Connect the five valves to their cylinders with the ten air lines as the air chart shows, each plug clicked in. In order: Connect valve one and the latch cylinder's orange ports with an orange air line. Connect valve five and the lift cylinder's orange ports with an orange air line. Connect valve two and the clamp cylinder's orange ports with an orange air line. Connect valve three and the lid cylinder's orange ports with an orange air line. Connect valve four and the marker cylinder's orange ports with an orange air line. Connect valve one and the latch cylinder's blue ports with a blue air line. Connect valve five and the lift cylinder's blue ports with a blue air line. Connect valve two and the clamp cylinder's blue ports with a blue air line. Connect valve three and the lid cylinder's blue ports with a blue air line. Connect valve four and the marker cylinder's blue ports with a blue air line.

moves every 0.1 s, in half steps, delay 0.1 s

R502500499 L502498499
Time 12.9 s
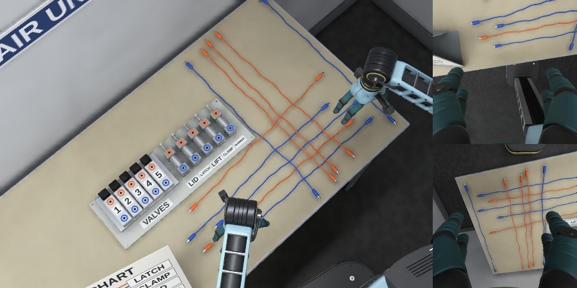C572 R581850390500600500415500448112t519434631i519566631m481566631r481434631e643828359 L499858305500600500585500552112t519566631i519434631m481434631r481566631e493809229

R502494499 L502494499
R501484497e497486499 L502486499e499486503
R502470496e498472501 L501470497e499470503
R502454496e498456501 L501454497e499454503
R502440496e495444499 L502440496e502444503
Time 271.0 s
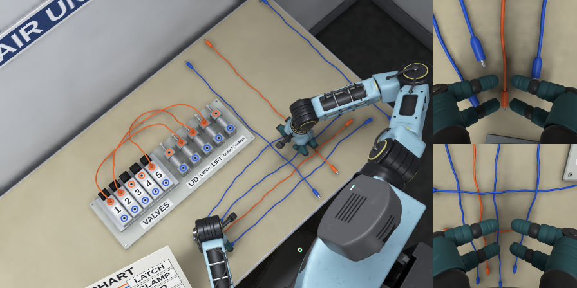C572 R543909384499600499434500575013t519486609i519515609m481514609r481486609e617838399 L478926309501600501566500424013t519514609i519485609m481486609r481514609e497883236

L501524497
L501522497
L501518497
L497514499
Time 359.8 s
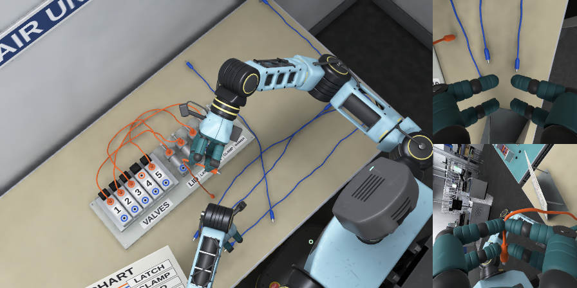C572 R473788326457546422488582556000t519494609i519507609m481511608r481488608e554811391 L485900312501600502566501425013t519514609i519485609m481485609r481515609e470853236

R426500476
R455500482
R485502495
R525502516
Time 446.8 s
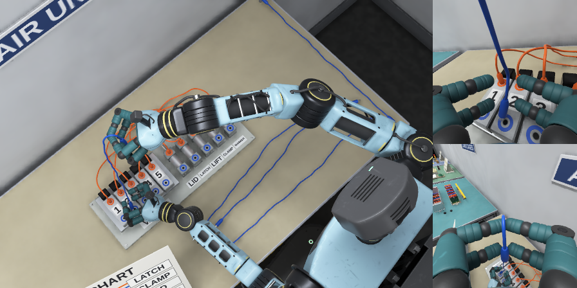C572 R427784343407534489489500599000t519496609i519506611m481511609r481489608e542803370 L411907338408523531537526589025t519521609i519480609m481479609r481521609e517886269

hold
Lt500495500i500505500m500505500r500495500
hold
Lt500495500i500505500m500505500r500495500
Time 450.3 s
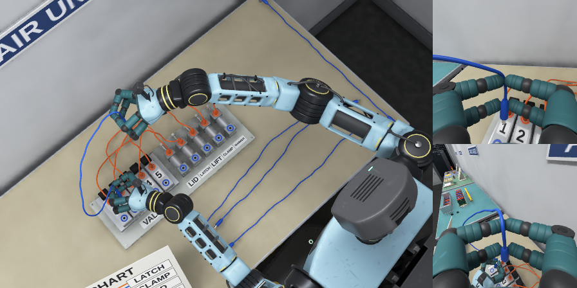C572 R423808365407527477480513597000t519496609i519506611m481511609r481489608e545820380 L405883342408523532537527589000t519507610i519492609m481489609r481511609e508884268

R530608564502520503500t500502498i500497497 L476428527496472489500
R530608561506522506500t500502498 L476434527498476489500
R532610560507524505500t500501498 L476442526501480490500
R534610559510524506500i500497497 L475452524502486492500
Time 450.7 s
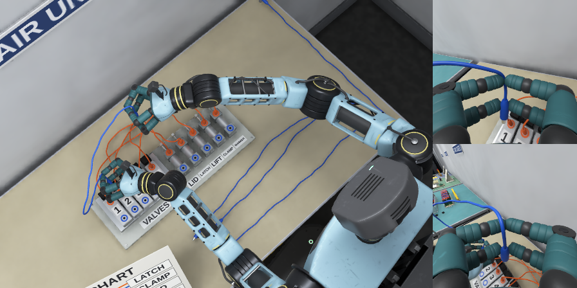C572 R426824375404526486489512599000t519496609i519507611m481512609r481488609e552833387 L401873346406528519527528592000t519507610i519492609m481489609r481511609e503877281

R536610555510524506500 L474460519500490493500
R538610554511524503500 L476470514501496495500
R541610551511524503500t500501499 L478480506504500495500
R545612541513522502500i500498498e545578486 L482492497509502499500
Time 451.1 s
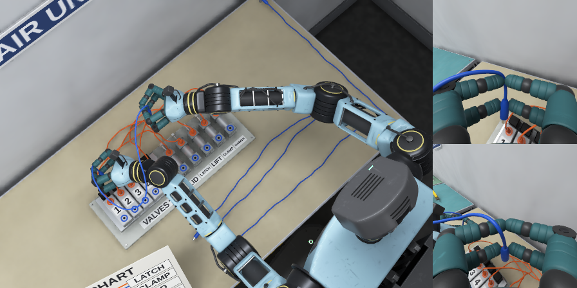C572 R432844387403523502504506600000t519495609i519507610m481512609r481488609e560846390 L395866350406533513522526594000t519507610i519492609m481489609r481511609e498870289

R548612532515520503500e549578481 L485506486513500502500
R551608517517516502500 L491522473518496511500
R555604503519512501500t500501499i500498498 L498538460521490520500
R555594487519510501500 L508552449522486526500
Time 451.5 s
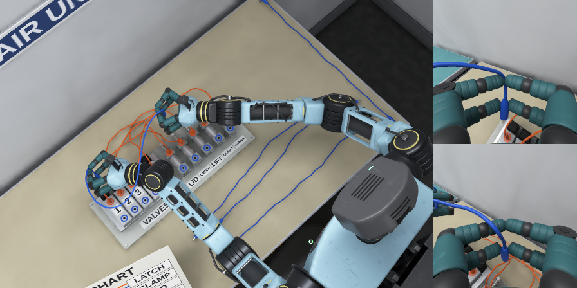C572 R440862392403521515514498599000t519495609i519507609m481512609r481488609e568860387 L393867348405529514520519596000t519507610i519492609m481489609r481511609e497870288

R554588474517510497500 L517562446522484531500
R552588458509512495500 L527574443521488529500
R552594450502514492500e540562433 L535586441519496526500
R550598446491516492500 L541594442518510520500
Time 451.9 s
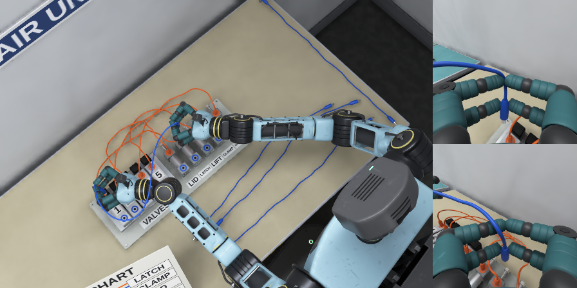C572 R449878388405522522520489597000t519495609i519507609m481512609r481488608e577872379 L395877339401512509510509599000t519507610i519492609m481489609r481511609e503877281

R545598446483518491500 L545598446519522517500
R538594450482518497500t500500499 L545594454517528518500i500509494
R531588454484516500500 L539586459515526519500
R522570466490510503500 L529568470513518518500
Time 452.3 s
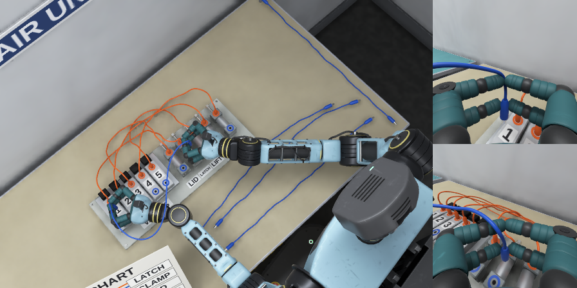C572 R456894380408527528529496596000t519494608i519507609m481512609r481488608e582881366 L402892331402500521521501598000t519507609i519492609m481489609r481511609e508884266

R515548478495506503500e509514451 L519546477511510515500
R509526488498504504500e504506475 L512524489
R506512494e501502490 L507510496
Re500500496
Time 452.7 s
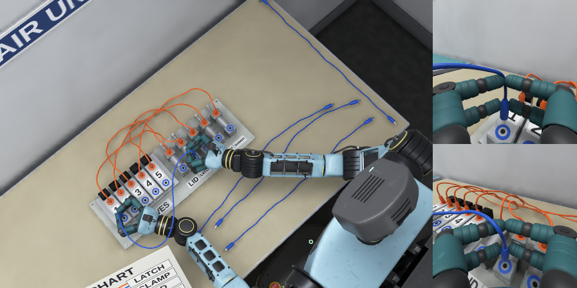C572 R458901376409527531532500595000t519494608i519507609m481512609r481488608e585884356 L405900328404492526526498596000t519507609i519492609m481489609r481511609e507885257

Rt500501500
hold
hold
R503502501499498498500 L502504499500502500500
R501506502497498495500 L502510499499502498500
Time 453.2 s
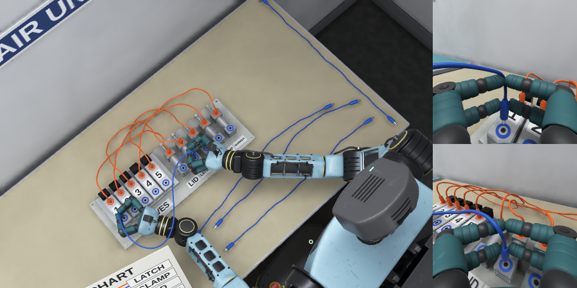C572 R458902376409526531532500595000t519494608i519507609m481512609r481488608e585884356 L405900327404492526526497596000t519507609i519492609m481489609r481511609e506885257

R501510502 L502514499
R503514501 L502516499
R503514501 L502514499
R502514499 L502512499
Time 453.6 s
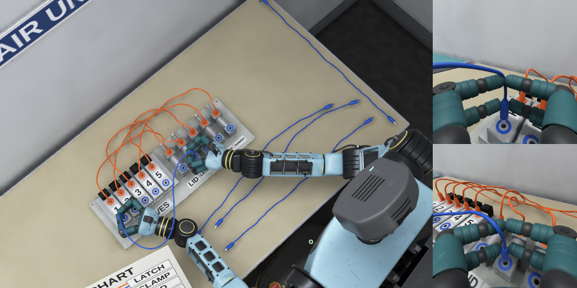C572 R458904376409529530532501595000t519494608i519507609m481512609r481488608e584884357 L405903327404492527527498596000t519507609i519492609m481489609r481511609e506885257

R502512499 L502510499
R503510498 L502510499
hold
Lm500508495
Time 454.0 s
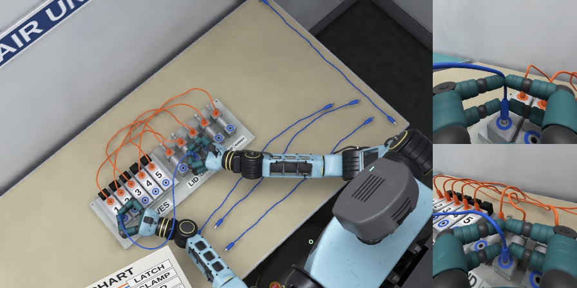C572 R458906376409529530532501595000t519494608i519507609m481512609r481488608e584884356 L405905327404492527527498596000t519507609i519492609m481489609r481511609e505884257

hold
hold
hold
hold
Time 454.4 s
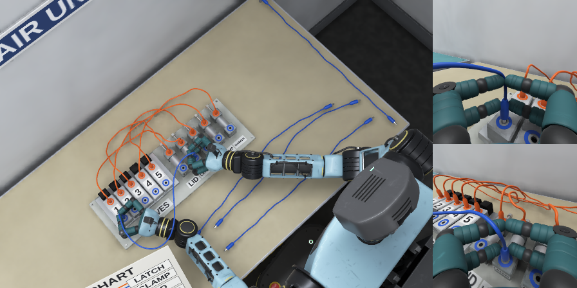C572 R458906376409529530532501595000t519494608i519507609m481512609r481488608e584884356 L405905327404492527527498596000t519507609i519492609m481489609r481511609e505884257

R500500500
hold
hold
hold
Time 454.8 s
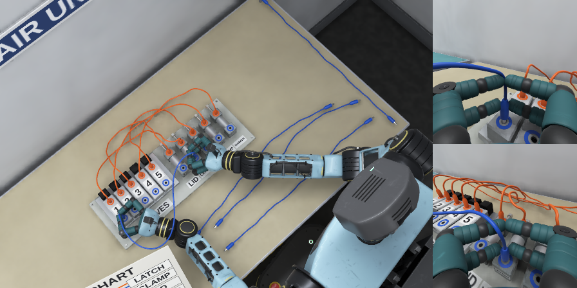C572 R458906376409529530532501595000t519494608i519507609m481512609r481488608e584884356 L405905327404492527527498596000t519507609i519492609m481489609r481511609e505884257

Lt500492494i500511492m500510493r500490493
L503502498t500489490i500516486m500516487r500484487
R501502502 Lt500486487i500519481m500519482r500481482
L503504498r500481482
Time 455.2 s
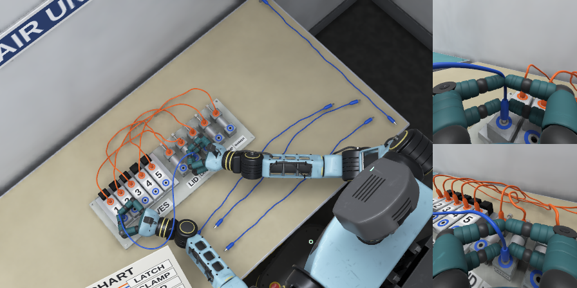C572 R458906376409529530532501595000t519494608i519507609m481512609r481488608e584884356 L405905327404492527527497596000t519507609i519492609m481489609r481511609e505884257

R502504499 Li500519482
R502504499 L502506499t500488490i500517485
R502506499 L502508499
R500506500 L502510499
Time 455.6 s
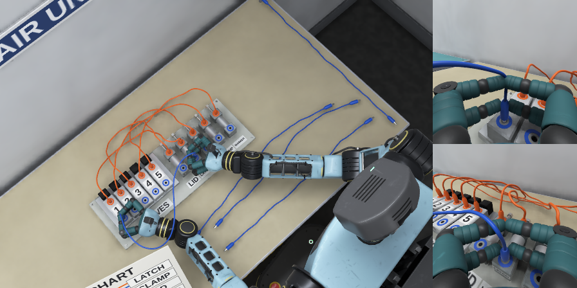C572 R458907376409529530532501595000t519494608i519507609m481512609r481488608e584884355 L405905327404492527527497596000t519505607i519495607m481490608r481510608e505884257

Rm500498499
Rt500502500i500497499
Rt500507496i500490493m500492495r500508495
Rt500512491i500483485m500486488r500514489
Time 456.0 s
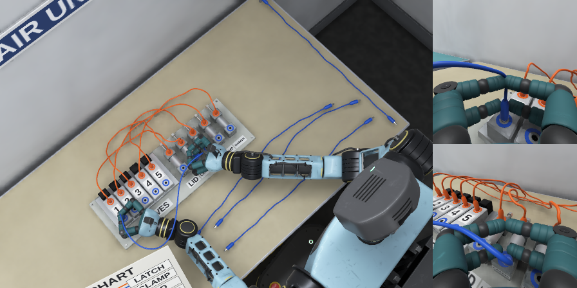C572 R458908376409529530532501595000t519495609i519507609m481510608r481490607e584884355 L405906327404492527527497596000t519505608i519494607m481490608r481510608e504884258

Rt500514488i500480480m500484485r500516486
Ri500481481m500487489r500512490
Ri500481481m500488490
hold
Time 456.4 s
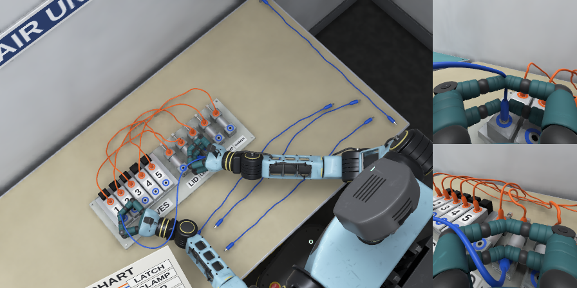C572 R458908376409529530532501595000t519497608i519506609m481505604r481495604e584884355 L405906327404492527527497596000t519505608i519494607m481490608r481510608e504884258

Ri500480481
Rt500513489
hold
hold
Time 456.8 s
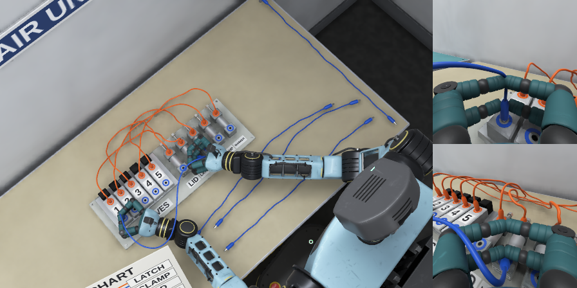C572 R457908376409529530532501595000t519497608i519506609m481505605r481495604e584884355 L405906327404492527527497596000t519505608i519494607m481490608r481510608e504884258

hold
hold
Lt500491492i500514488m500516486r500483486
Lt500499497i500505495m500508493r500492493
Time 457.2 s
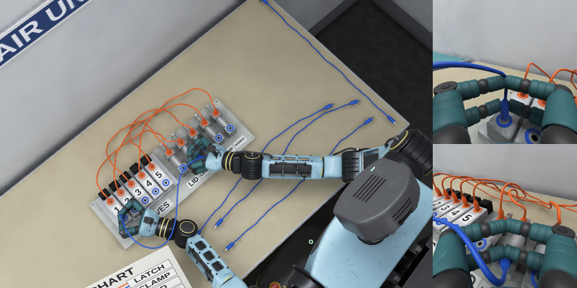C572 R457908376409529530532501595000t519497608i519506609m481505605r481495604e584884355 L405906327404492527527497596000t519505608i519494607m481490608r481510608e504884258

Lt500508501i500494501m500499500r500501500
Lt500510502i500491503m500496501r500505501
Lt500509502i500490503m500495501
Li500493502r500504501
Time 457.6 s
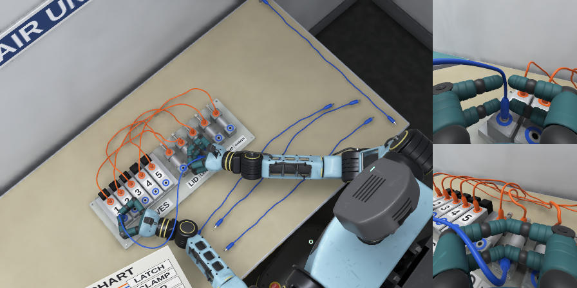C572 R457908376409529530532501595000t519497608i519506609m481505605r481495604e584884355 L405907327404493527527498596008t519513609i519489608m481487609r481514609e504884258

Lt500502500i500497500m500498500r500502500
R504498500 Lt500499500r500500499
L504498500501500497500t500499500i500501500m500501500r500499500
L503498501499500494500i500501500r500499500
